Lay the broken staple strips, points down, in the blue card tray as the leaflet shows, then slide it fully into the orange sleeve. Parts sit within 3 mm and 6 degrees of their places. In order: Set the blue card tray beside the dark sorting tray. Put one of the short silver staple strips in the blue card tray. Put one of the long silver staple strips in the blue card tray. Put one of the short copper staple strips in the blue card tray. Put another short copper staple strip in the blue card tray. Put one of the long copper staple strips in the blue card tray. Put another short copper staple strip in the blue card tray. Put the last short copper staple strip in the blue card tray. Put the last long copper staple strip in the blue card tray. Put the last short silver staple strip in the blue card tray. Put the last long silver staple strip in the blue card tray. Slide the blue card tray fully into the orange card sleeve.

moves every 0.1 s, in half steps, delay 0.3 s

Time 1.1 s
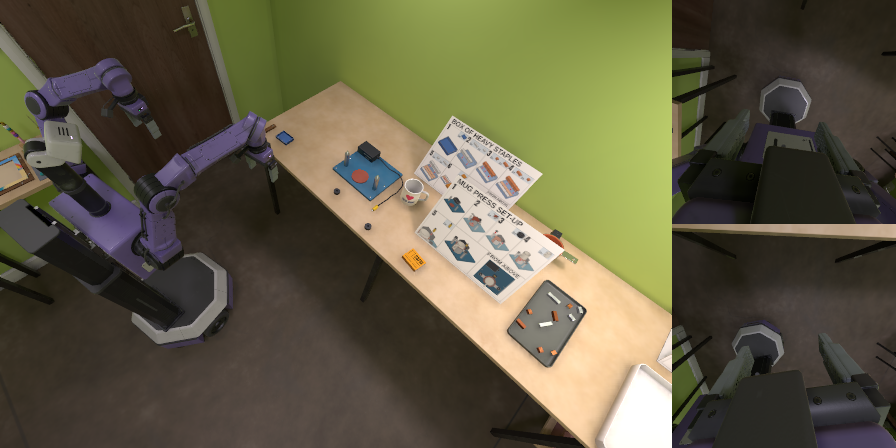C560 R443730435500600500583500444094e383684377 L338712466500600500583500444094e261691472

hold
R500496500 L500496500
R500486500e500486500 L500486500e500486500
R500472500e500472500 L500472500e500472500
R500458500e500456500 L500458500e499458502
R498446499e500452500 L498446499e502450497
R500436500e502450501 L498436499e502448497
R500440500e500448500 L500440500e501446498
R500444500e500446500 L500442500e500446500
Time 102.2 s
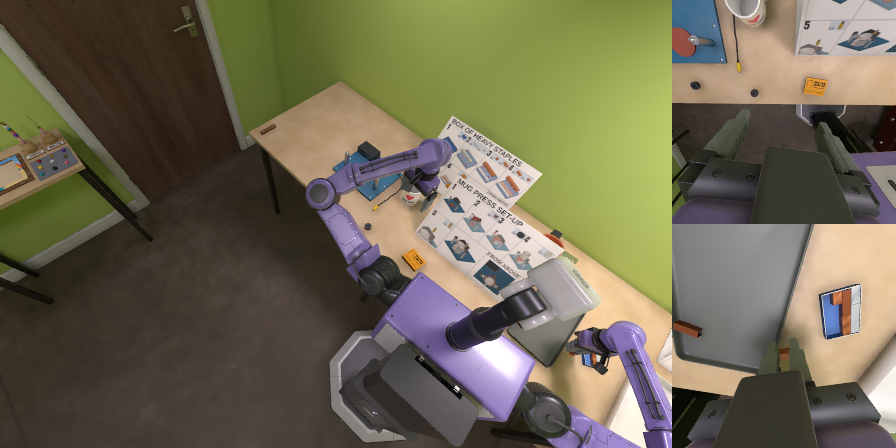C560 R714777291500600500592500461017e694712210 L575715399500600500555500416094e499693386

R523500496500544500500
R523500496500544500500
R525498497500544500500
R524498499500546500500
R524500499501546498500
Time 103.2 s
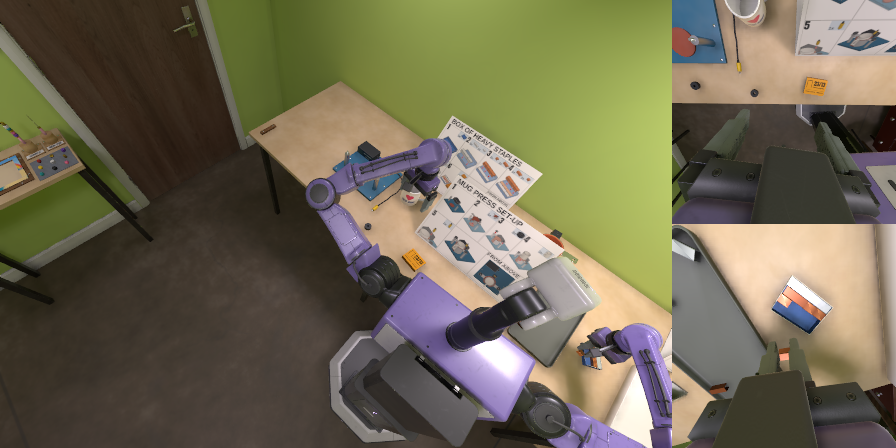C560 R725777290500600500544500410017e695711212 L575715399500600500555500416094e499693386

R527504496500546500500
R527504496500544500500
R530506495500544500500
R532508495501544498500
R533512498501542498500
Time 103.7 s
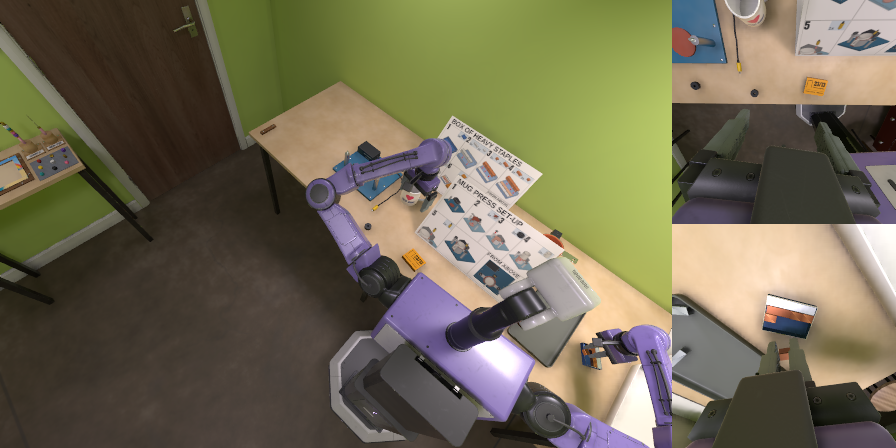C560 R731777289500600500506500400017e696710214 L575715399500600500555500416094e499694386

R531512497501538498500
R520508497500524500500
R510504497
hold
R500500500
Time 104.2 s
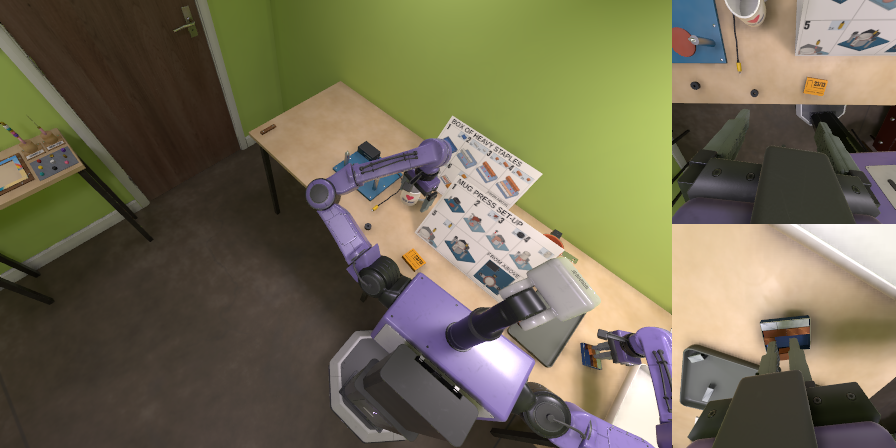C560 R738779288500600500474500403017e697710216 L575715399500600500555500416094e499694386

hold
hold
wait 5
R500508500500502500500
R498516499
R498518499
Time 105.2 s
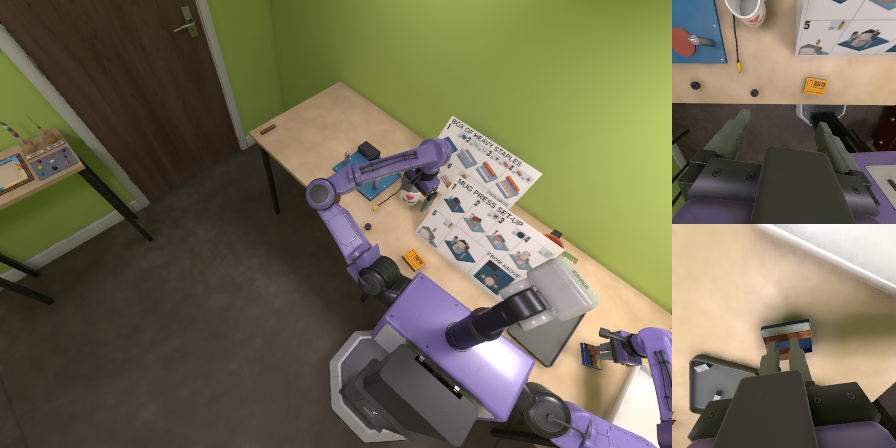C560 R739780288500600500472500404017e697710216 L575715399500600500555500416094e499694386

R499514502
R499510502
R500510500
R504510501
R507510503
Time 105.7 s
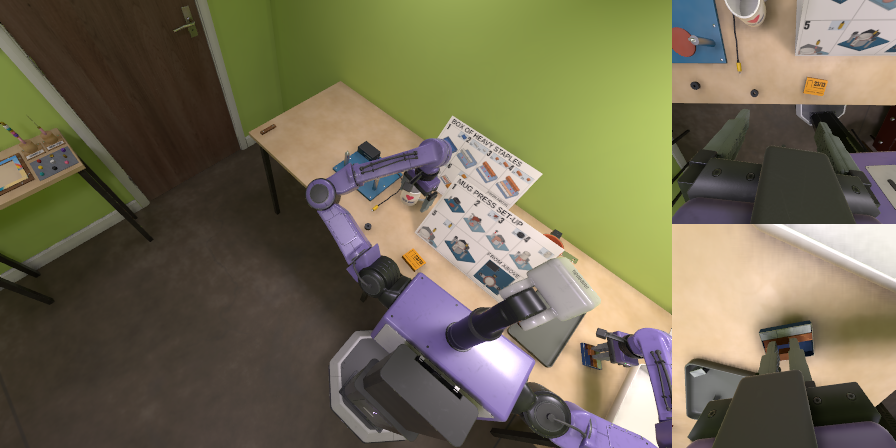C560 R739783288500600500472500404017e698710217 L575715399500600500555500416094e499694386

R509508506
hold
R503502503
hold
hold
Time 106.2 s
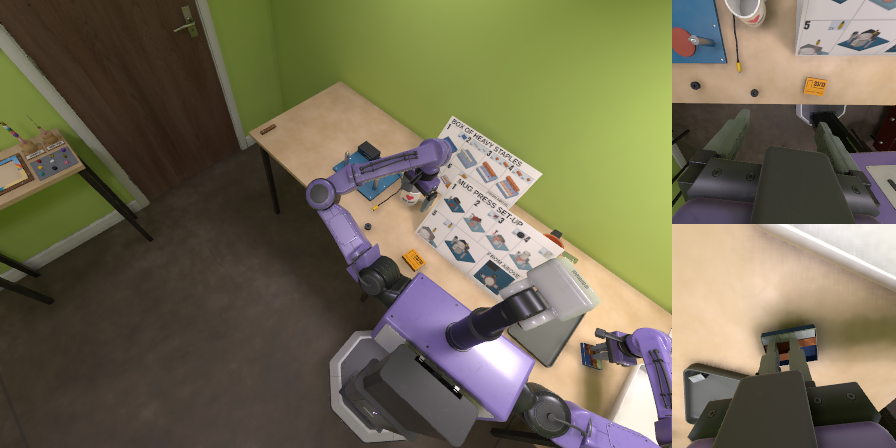C560 R740785289500600500472500404017e698710218 L575715399500600500555500416094e499694386

hold
hold
R500498500500502500510
hold
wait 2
R498492499500498500500
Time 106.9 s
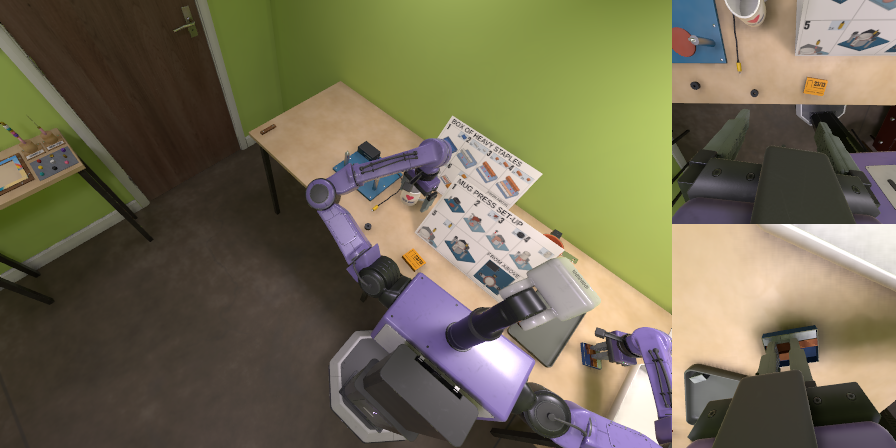C560 R740785289500600500471500404027e699710219 L575715399500600500555500416094e499694386

R498474499
R492460503500490500500
R482456508500478500500
R471466512500466500494
R466482515500460500500
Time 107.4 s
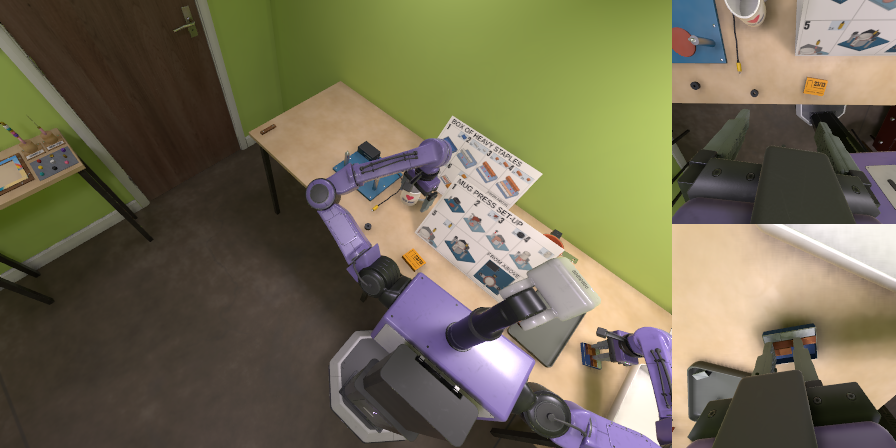C560 R740781289500600500472500404027e698709218 L575715399500600500555500416094e499694386

R464492516499456502500
R464498516499456502500
R464500516499456502500
R464500514500458500500
R463500513500456500500
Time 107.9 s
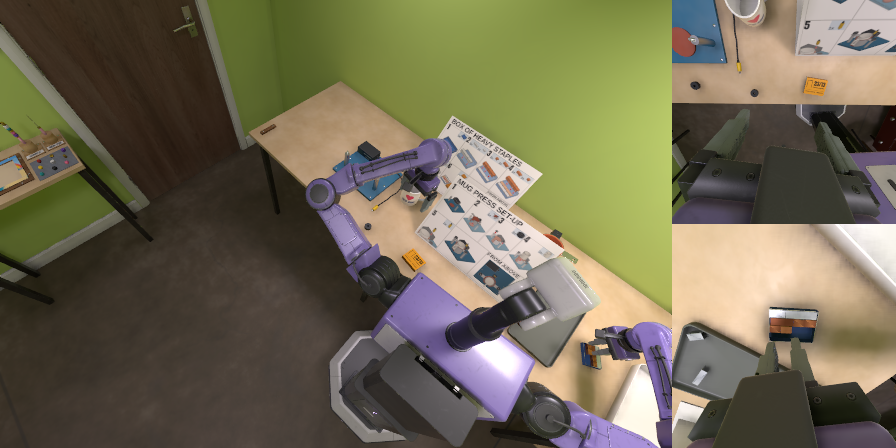C560 R732777292500600500502500400021e698709217 L575715399500600500555500416094e499694386

R464500514500456500500
R464500516500456500500e502506501
R464500516500458500500
R464500514500458500500
R464500514500458500500
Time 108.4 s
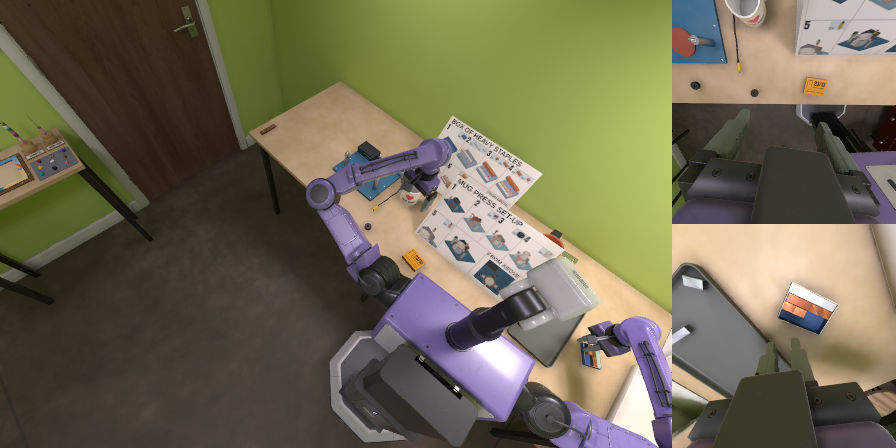C560 R725777295500600500533500405021e698708217 L575715399500600500555500416094e499694386

R464500516499456502500
R464500516499456502500
R464500516499456502500
R464500516500458500500
R464500516500458500500
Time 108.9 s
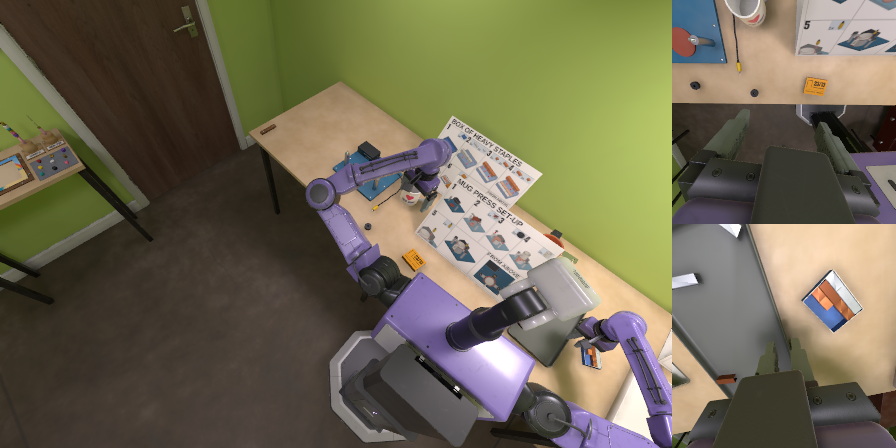C560 R717777298500600500562500422021e698709217 L575715399500600500555500416094e499693386

R464500514502456501500
R464500514502456501500
R464500514500456500500
R464500516500458500500
R464500516500458500500
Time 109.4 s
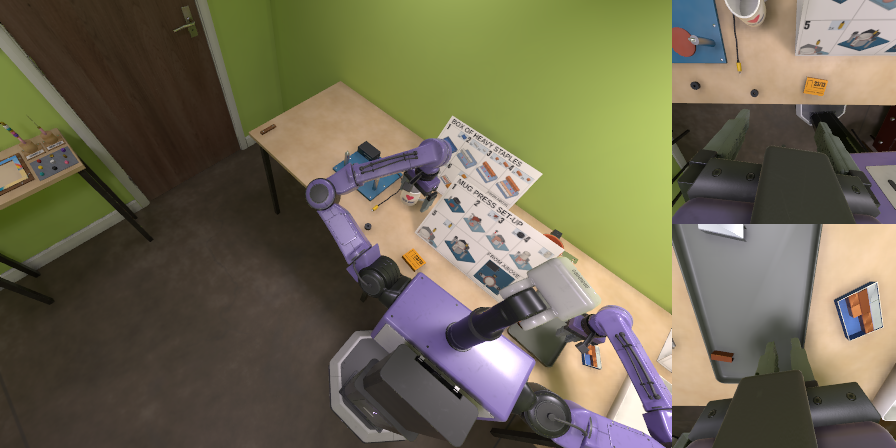C560 R709777302500600500585500447021e699708220 L575715399500600500555500416094e499693386

R464500516500458500500
R464498516500456500500e506504513
R464498516500456500500
R464500514500456500500
R464500514500456500500
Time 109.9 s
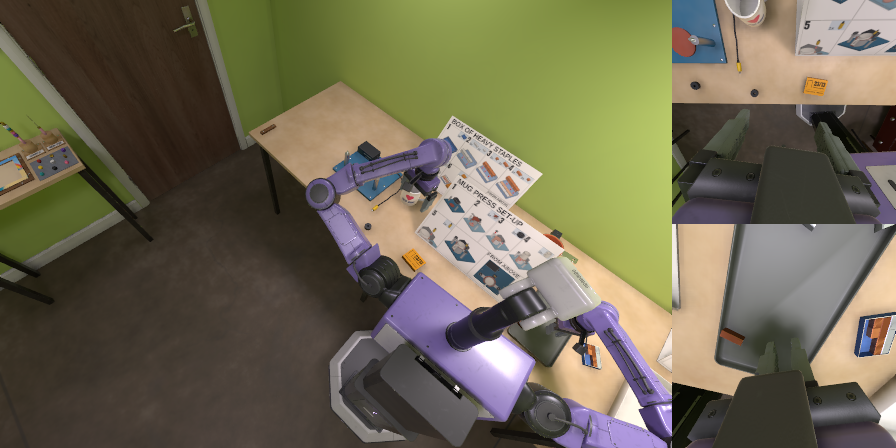C560 R701777305500600500598500478021e700707222 L575715399500600500555500416094e499693386

R464502514499456502500
R464502516499458502500
R464502516500458500500
R462504515500458500500
R462506515500456500500
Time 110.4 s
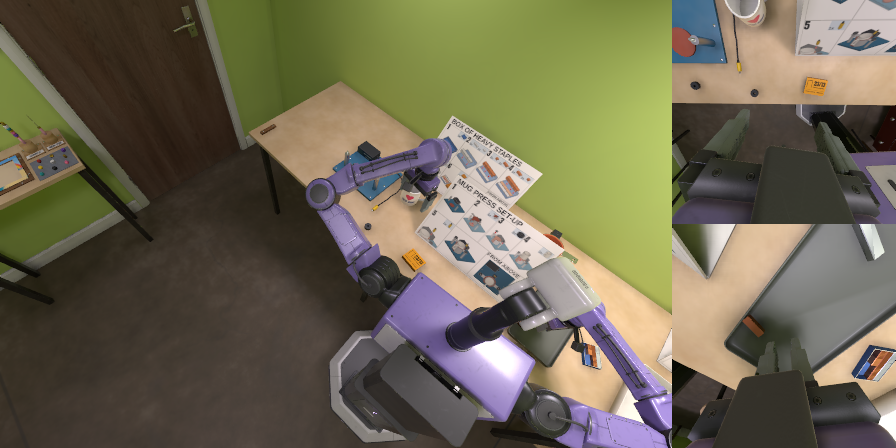C560 R693777309500600500599500512021e701707226 L575715399500600500555500416094e499693386

R464508516500458500500
R466508515502460501500
R474508511502470501500
hold
hold
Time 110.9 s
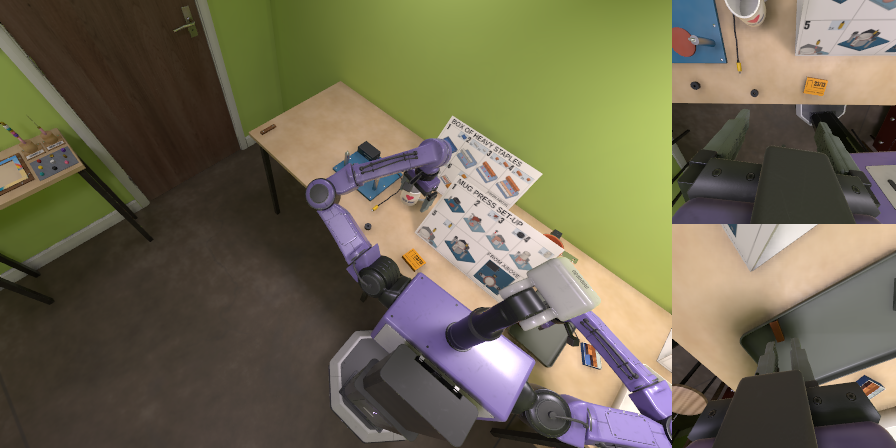C560 R684778312501600499588500547021e703706233 L575715399500600500555500416094e499694386

hold
R500500500500500500500
hold
hold
hold
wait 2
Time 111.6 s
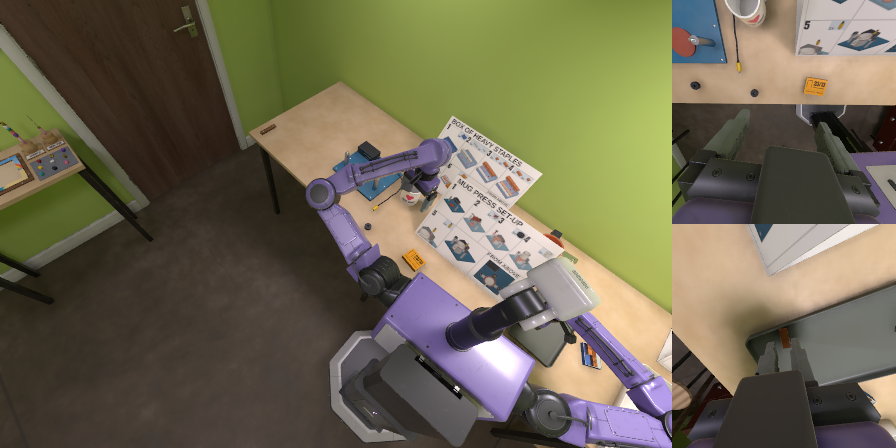C560 R682779313500600500585500553021e703706234 L575715399500600500555500416094e499694386

R503512497
R506526496e501518498
R505536493499500502500
R503534497
R501522498
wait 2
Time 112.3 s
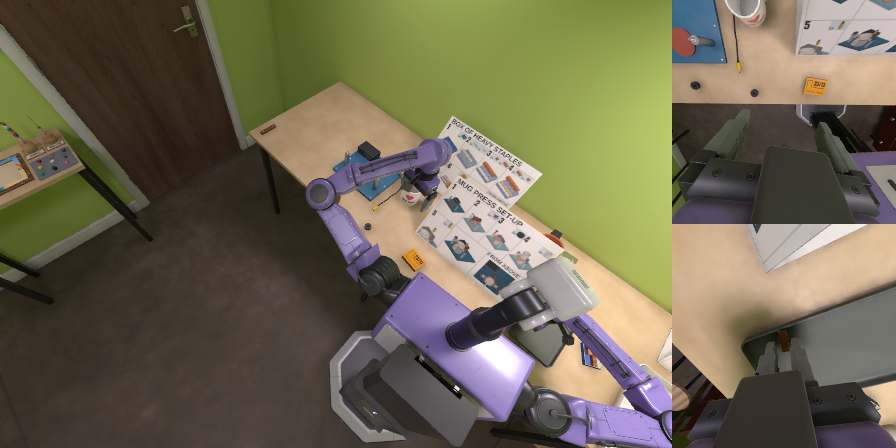C560 R683784312499600500585501553021e703709234 L575715399500600500555500416094e499694386

hold
R500500500500500500489
hold
hold
R500500500500500500497
hold
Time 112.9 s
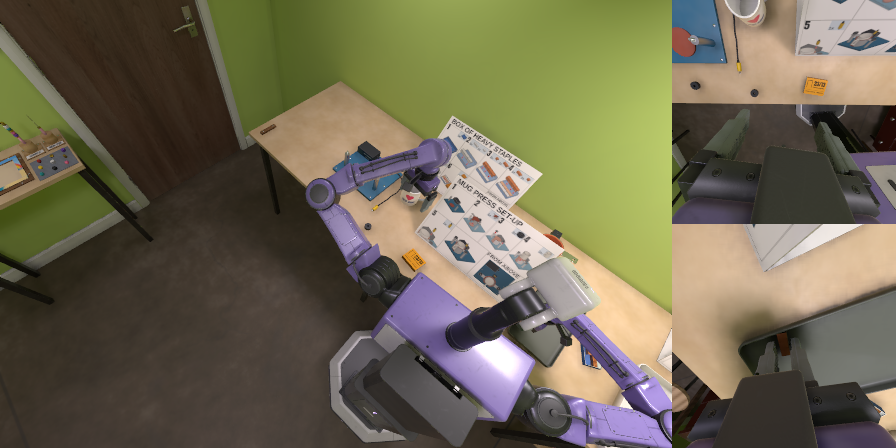C560 R683785313500600500585501553012e703710234 L575715399500600500555500416094e499694386

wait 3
R500480500
R505462498500502500500
R527450487499512497500
R553456474497524497500
R577472462494536498500
R590488458494542498500
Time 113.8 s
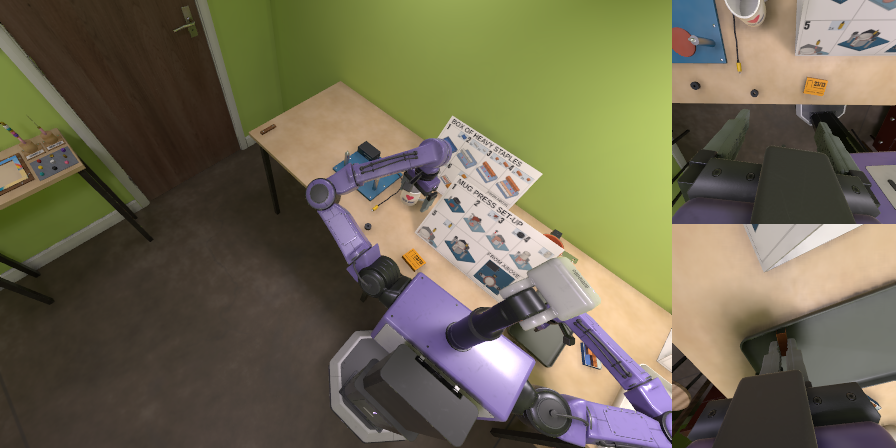C560 R683781312500600500585500553012e703709233 L575715400500600500555500416094e499694386

R593498455494544498500
R592500457494544498500
R593500455494544498500
R593500455494544498500e493514480
R593500455494544500500
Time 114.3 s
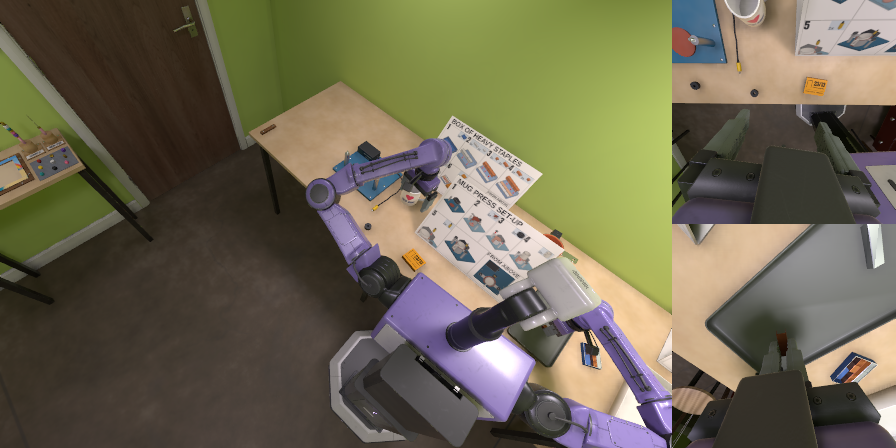C560 R701777304501600496596500526012e700708224 L575715399500600500555500416094e499694386

R593500455494544500500
R592504457494544500500
R590508458494542500500
R574512465494534500500
R555512474496524499500
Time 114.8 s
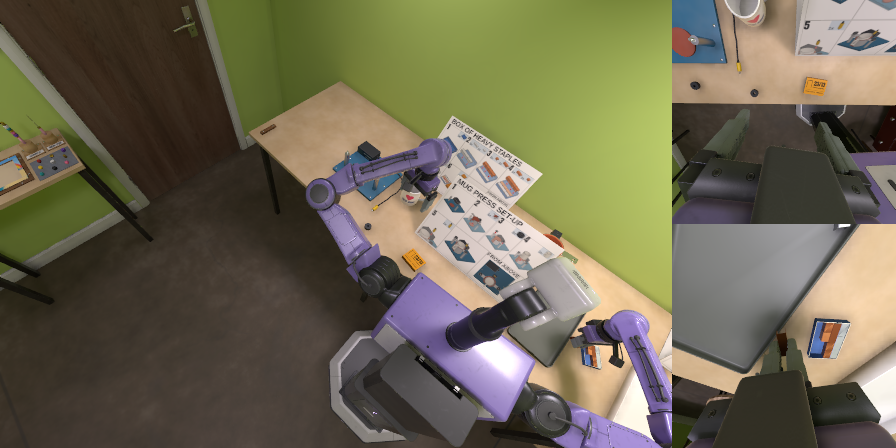C560 R724777293498600492599501489012e699710219 L575715399500600500555500416094e499694386

R529508486
hold
hold
R500500500
hold
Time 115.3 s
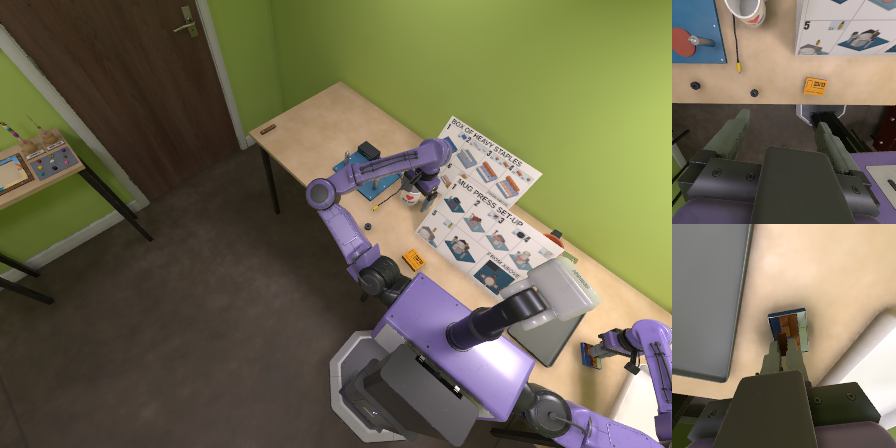C560 R735779288497599489596500472012e699710220 L575715399500600500555500416094e499694386

hold
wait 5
R496502488500502500500
R494504476
R490506470
R491506473
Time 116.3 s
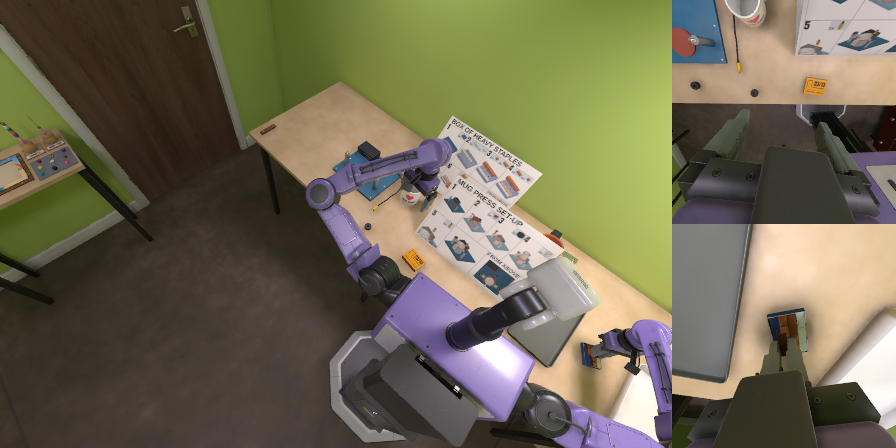C560 R735779287497599489596500472012e699710220 L575715399500600500555500416094e499694386

R493508480
R497508486499502502500
R498508493
R499508497
R500508500
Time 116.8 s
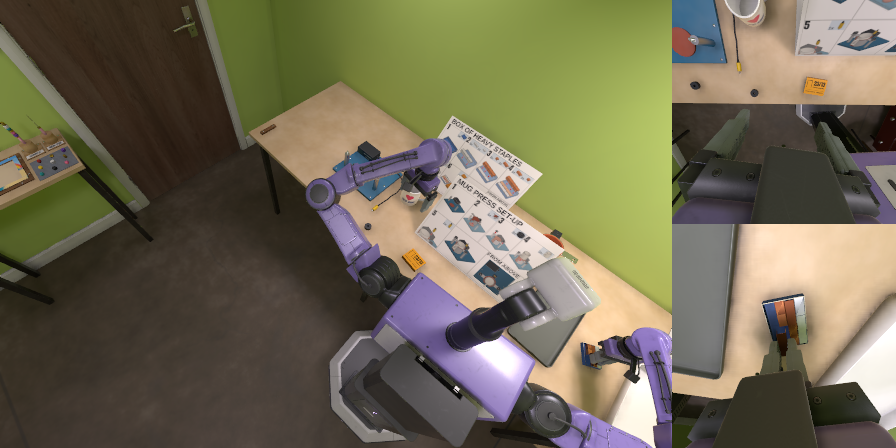C560 R734780282497599490596500471012e697711215 L575715399500600500555500416094e499694386

R500508500
R501506503
R502504507
R503502508
R502500505501500498500
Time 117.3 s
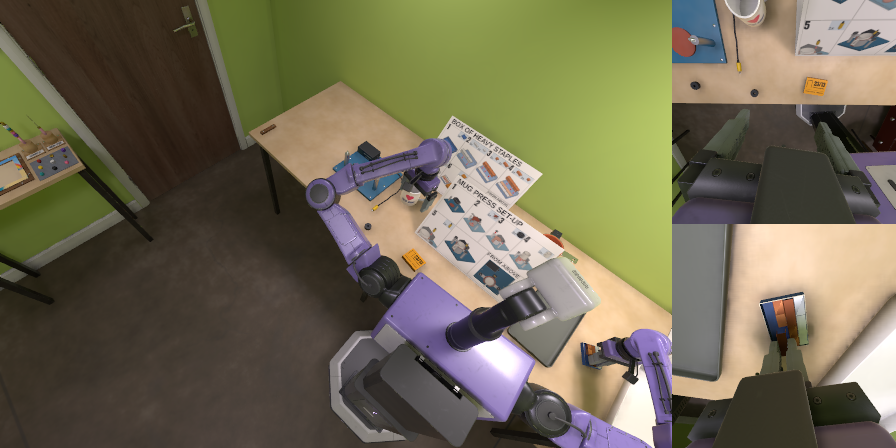C560 R733782282496599489595500470012e697711215 L575715399500600500555500416094e499694386

R499502502505500498500
R498502499512500496500
R498506499517500496500
R501506498517500494500
R503508499
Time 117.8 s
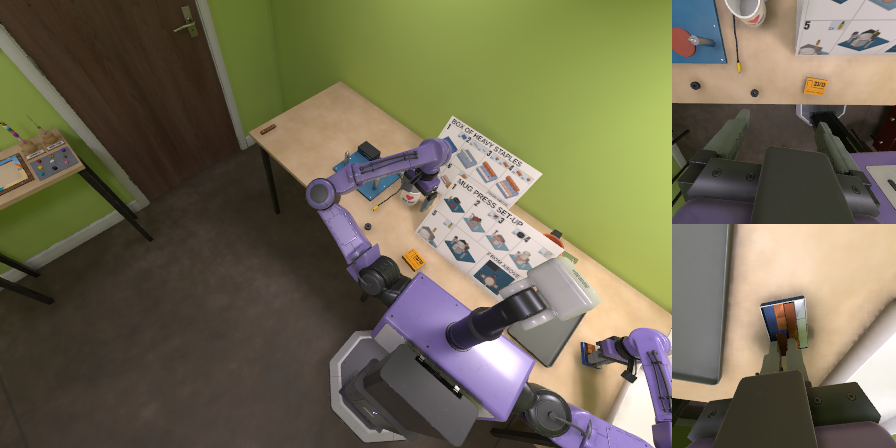C560 R734783283497600492595500470012e697712214 L575715400500600500555500416094e499694386

R505506498
R505506498
R505504498
R503502499
hold
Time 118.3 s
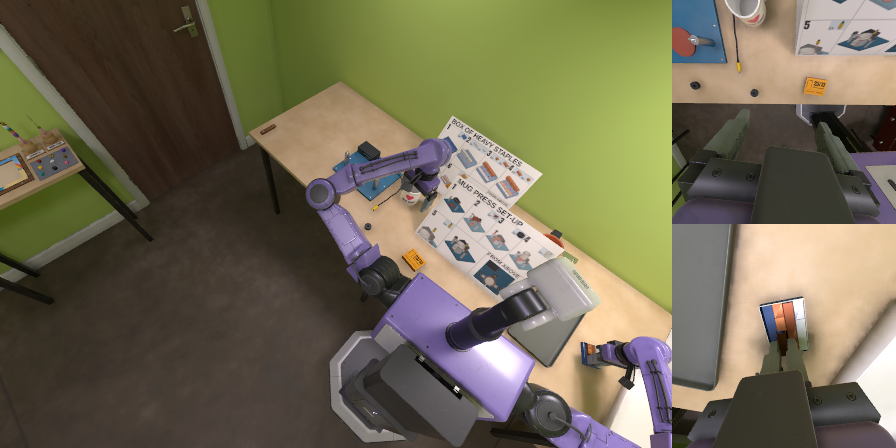C560 R734784282500600500595500470012e694713210 L575715399500600500555500416094e499694386

hold
hold
hold
R500500500500500500509
hold
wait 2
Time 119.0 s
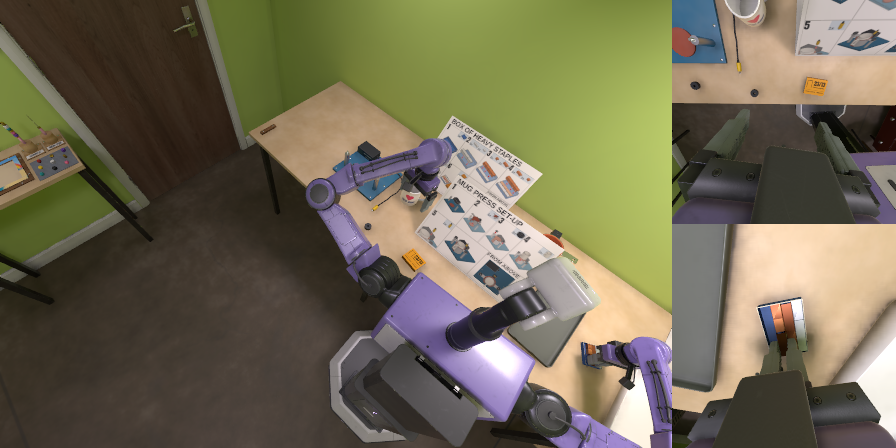C560 R735785282500600500595500470017e695713210 L575715399500600500555500416094e499694386

R500490500
R499474502
R503460520500498500500
R508456550500494500500
R516466586500490500500
R519482611500486500500e541474598
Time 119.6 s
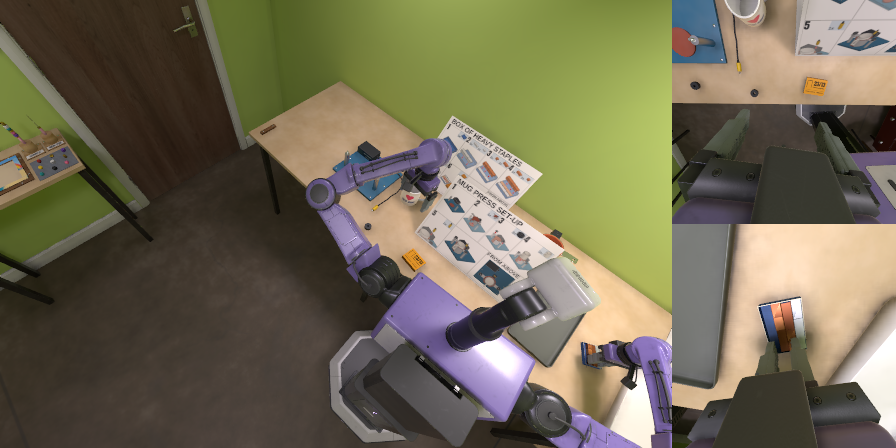C560 R735782282500600500595500470021e694713210 L575715399500600500555500416094e499694386

R520494624500486500500e539478614
R520500628500484500500e531486622
R522502625503486499500e523494621
R520506619503486499500
R516510601503490499500
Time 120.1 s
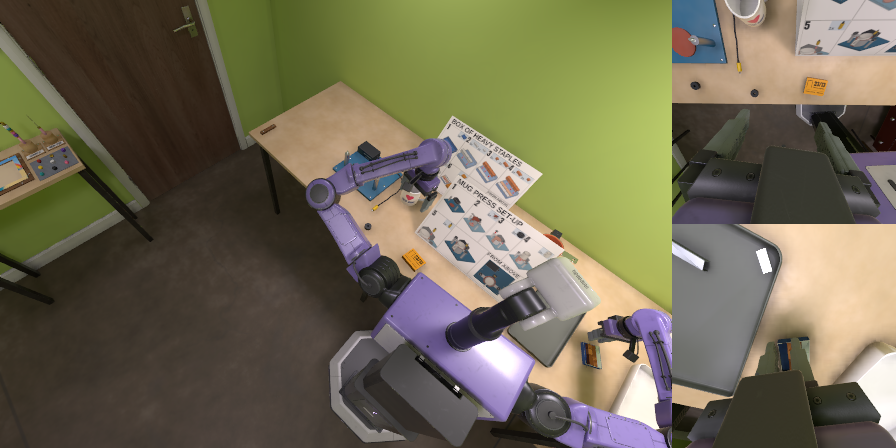C560 R738777303499600499598500478021e701708226 L575715400500600500555500416094e499694386

R512512578501492498500
R508510546
R505506521
hold
hold
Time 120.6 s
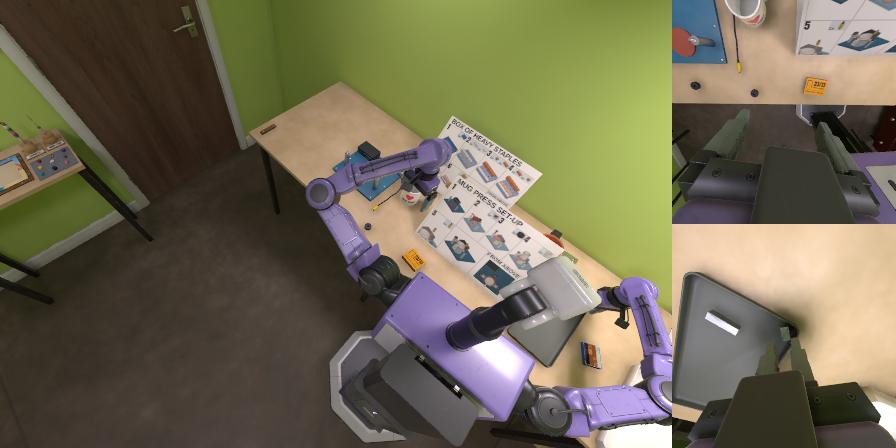C560 R742778326499600499599500487021e704707252 L575715400500600500555500416094e499693386

hold
R500500500
hold
hold
hold
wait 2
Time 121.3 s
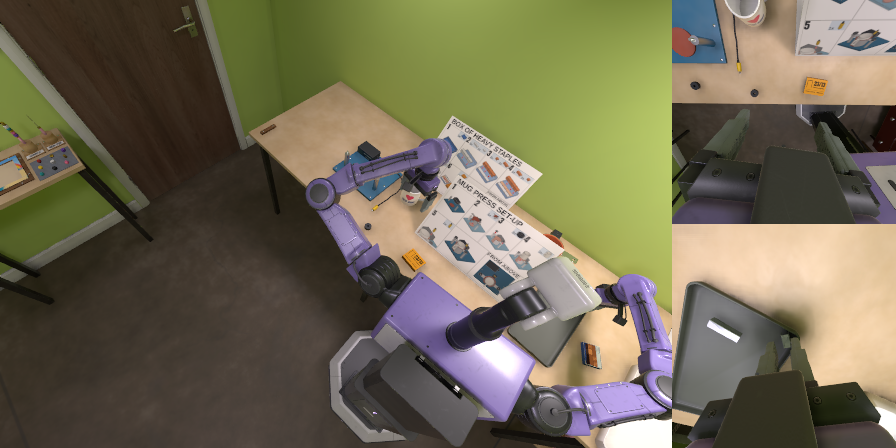C560 R742779328500600500599500487021e704708255 L575715399500600500555500416094e499693386

hold
R499510497500500500479
R498520495
R498528493
R498526495
R499520497
R498514499
R500508500
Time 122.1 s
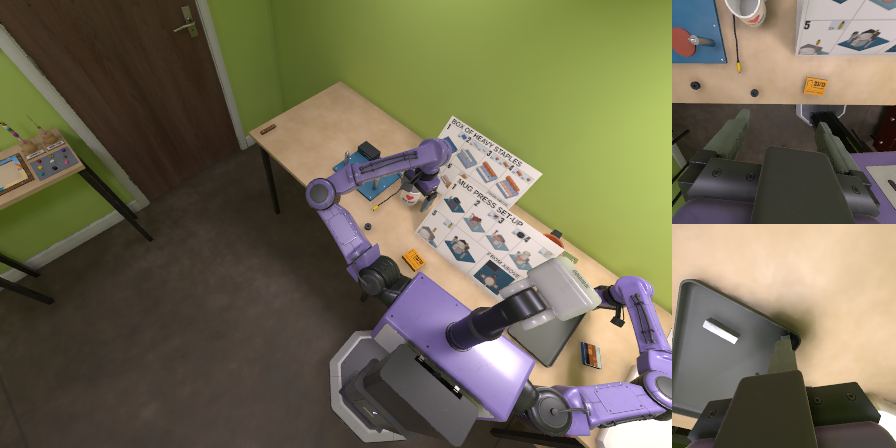C560 R742782327500600500599500487000e704709254 L575715399500600500555500416094e499693386

R498504499
R494502500
R487502501
R480502501
R478502500
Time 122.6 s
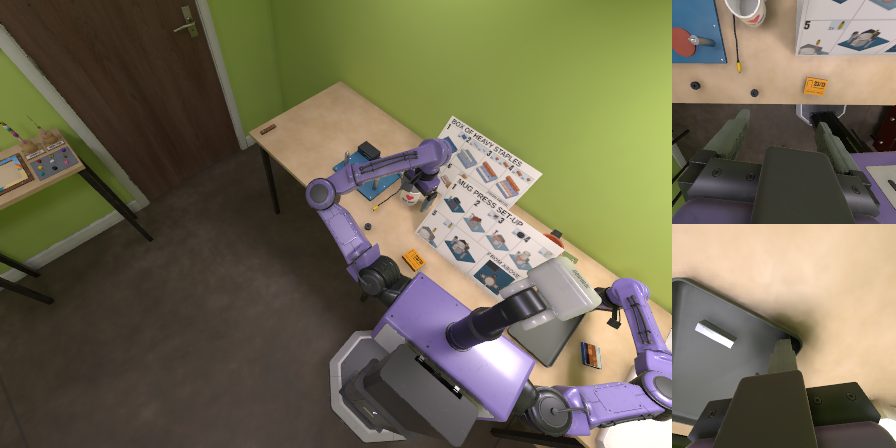C560 R742785326500600500599500487000e704710254 L575715399500600500555500416094e499693386

R478502500
R480502501
hold
R493500502
R497488501e501504498
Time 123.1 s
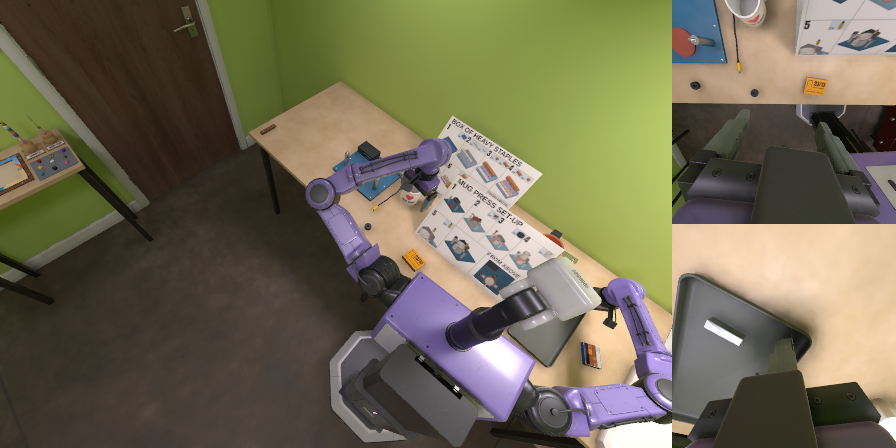C560 R738785327501600500599499487000e704709253 L574715399500600500555500416094e499693386

R499476502500500500521
R502468501502500501500
R504468501
R504478501
hold
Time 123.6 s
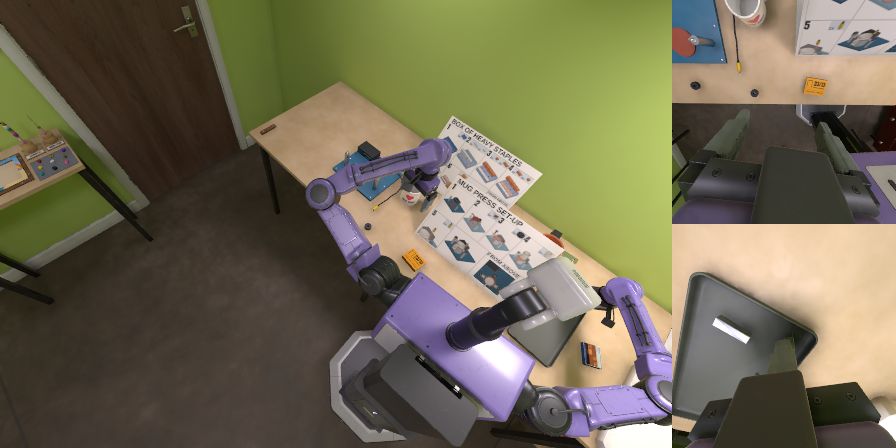C560 R737783327500600500599500487003e704709252 L575715400500600500555500416094e499694386

hold
hold
hold
hold
hold
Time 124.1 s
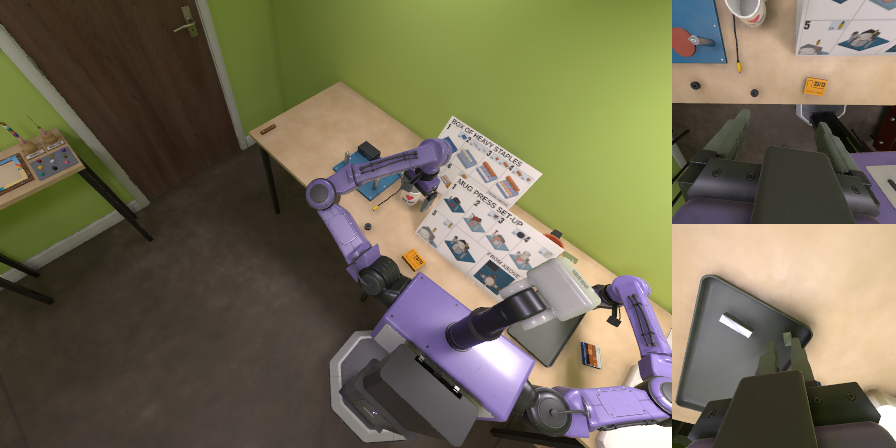C560 R737779327500600501599500487021e704707251 L575715399500600500555500416094e499694386

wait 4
R505514498
R510528497498502499500
R510538497
R504534500
R501522498
hold
hold
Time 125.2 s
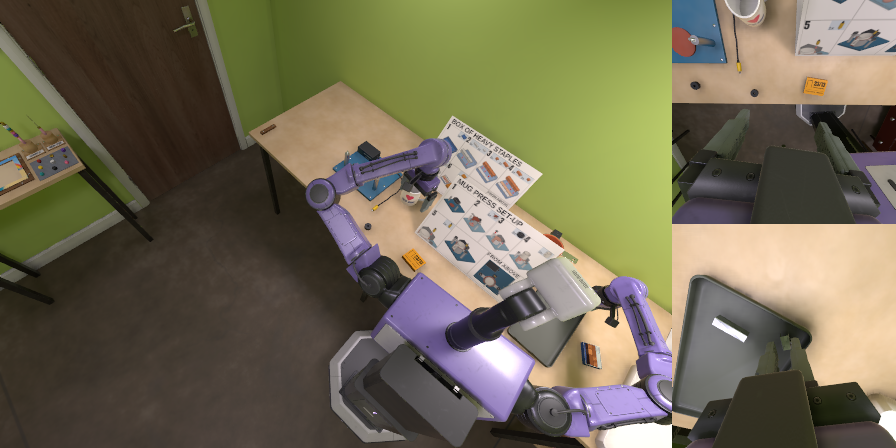C560 R738783327500600500599500487021e704709253 L575715399500600500555500416094e499694386

hold
R500500500500500500489
hold
hold
R500500500500500500497
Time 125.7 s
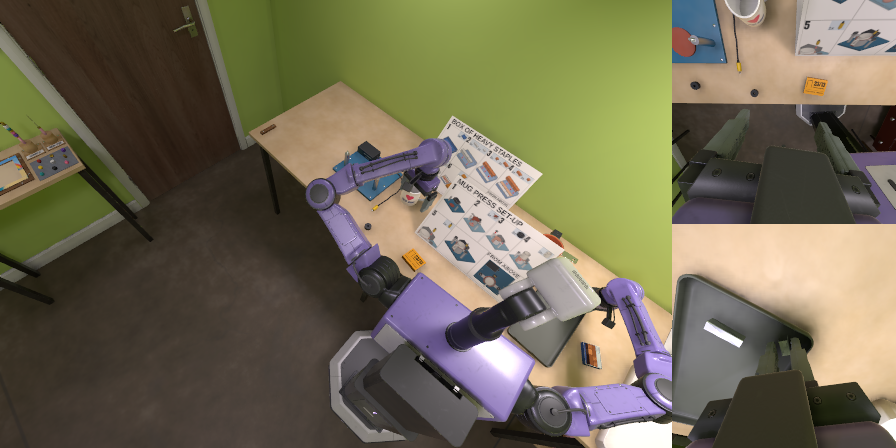C560 R738785327500600500599500487021e704709253 L575715399500600500555500416094e499694386

hold
hold
R500484500
R500470496499500502500
R498454478502502507500
R493452452502506512500
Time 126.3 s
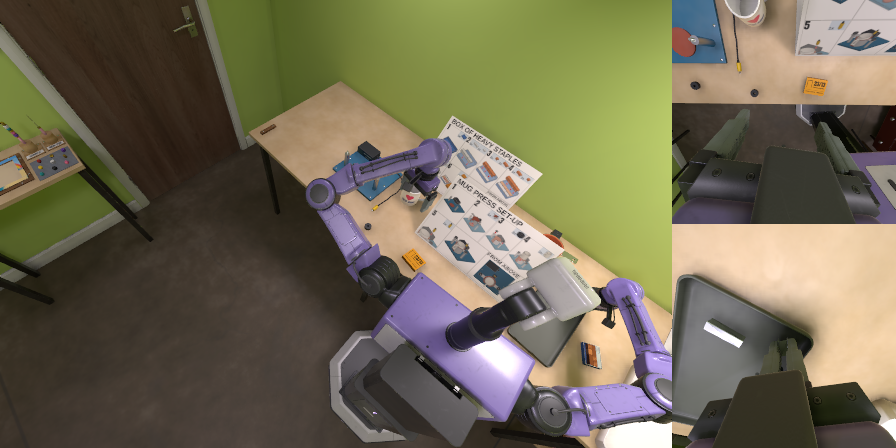C560 R738785327500600500599500487012e704709253 L575715399500600500555500416094e499694386

R490464421503510519500e499500420
R486482400504514523500
R485496386506516528500
R485500386506516528500
R484506393505514526500
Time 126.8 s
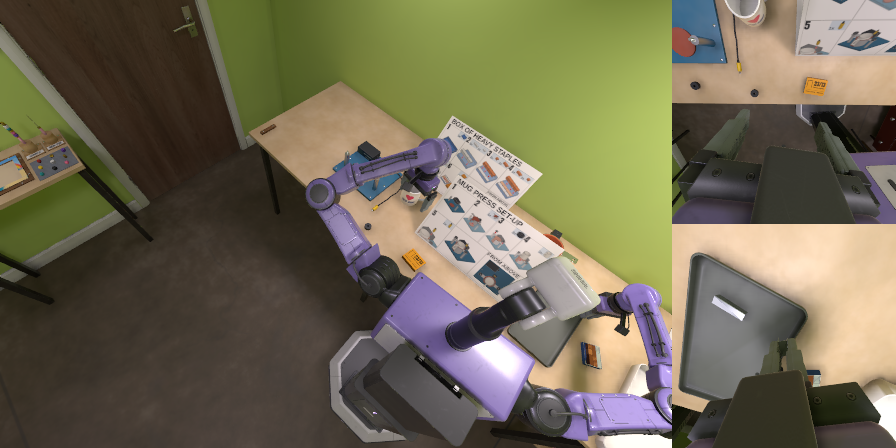C560 R737777318493600501598507483012e704707245 L574715400500600500555500416094e499694386

R486510404505510521500
R488514427502508516500
R493514448502504512500
R496510473
hold
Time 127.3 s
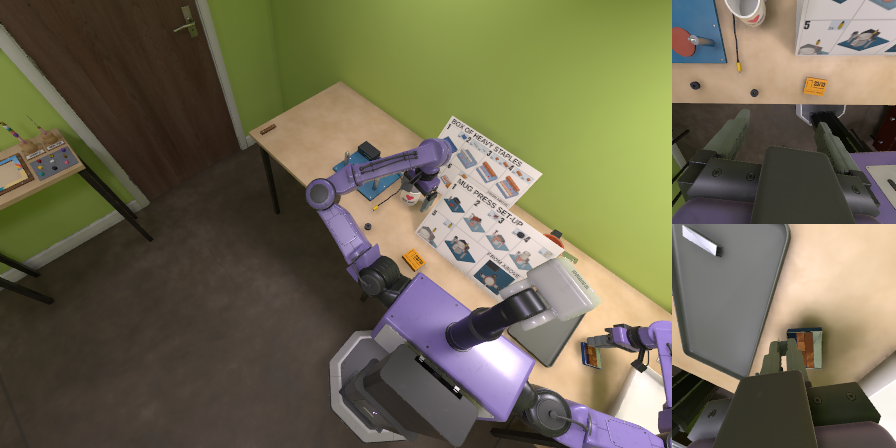C560 R734778293474596508592527473012e700710221 L575715399500600500555500416094e499694386

hold
hold
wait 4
R500500500
hold
hold
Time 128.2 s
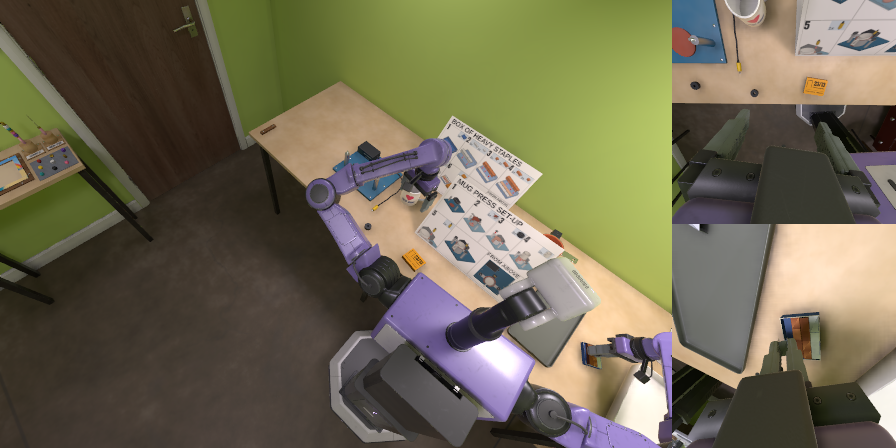C560 R733779289472596509592529473012e699711219 L575715399500600500555500416094e499694386

R498504488500502500500
R494506478
R491508473501504498500
R492506476
R495506481
R497508486498500499500
R498508493
R499508497
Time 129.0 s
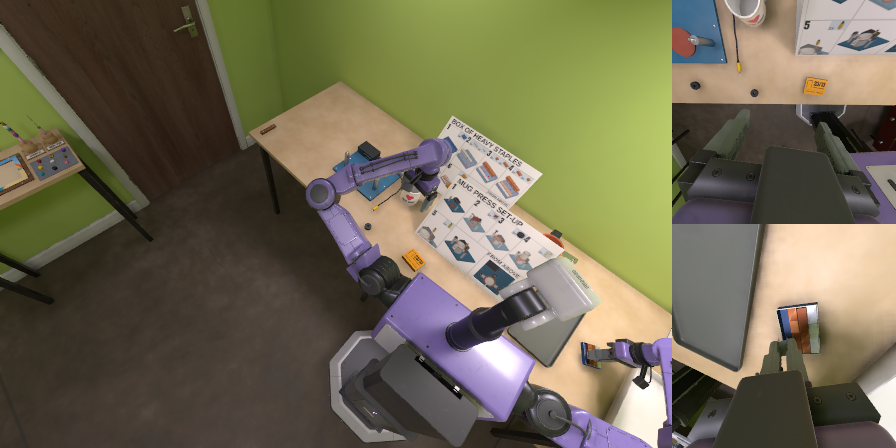C560 R732781285473596510591529471012e696712214 L575715399500600500555500416094e499694386

R500508500
R500508500
R504506500
R508504497
hold
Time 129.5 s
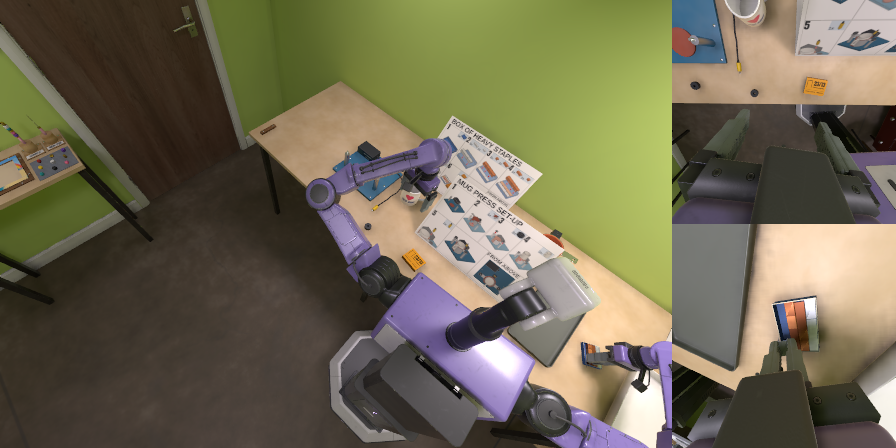C560 R732782283473596509591528471012e696713214 L575715399500600500555500416094e499694386

R505500498499500497500
R500500500495500485500
R497502501490500470500
R495504502488500459500
R495504502487500456500
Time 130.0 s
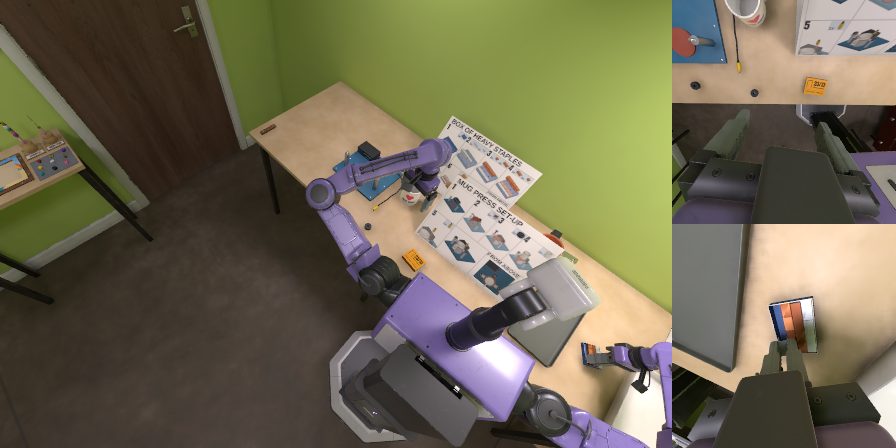C560 R733783283473596509591528471012e696713214 L575715399500600500555500416094e499694386

R496504499490500470500
R498506495
R500506494499500497500
R500506496
R499502497
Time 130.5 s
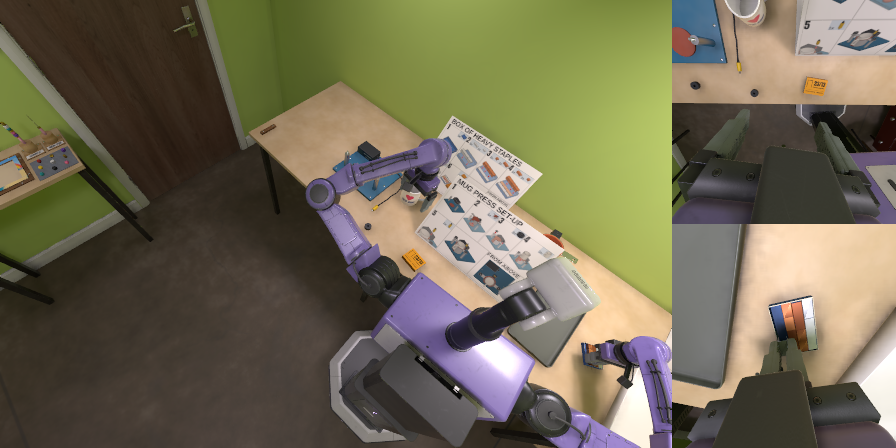C560 R732784283499600501595501469012e694713210 L574715399500600500555500416094e499694386

hold
hold
hold
hold
R500500500500500500509
